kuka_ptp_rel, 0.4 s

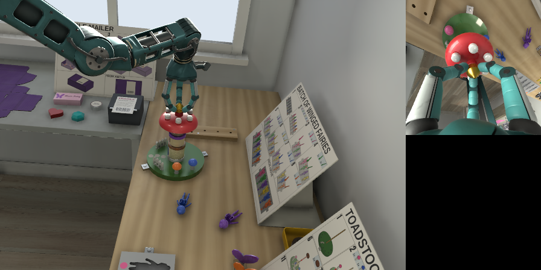R joints 12 40 58 25 -81 124, 601 -87 220, -13 -12 -98, -71 -69 18, 21, tips 0 -20 152, 17 10 152, -16 9 152. Torso joints 823. Base. Camera -110 -695 785, 66 47 -58, 63 -77 10

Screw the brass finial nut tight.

PTP_REL {A1 -1.53, A2 -1.74, A3 3.16, A4 -14.75, A5 8.55, A6 35.03}
GRIP(6.4)
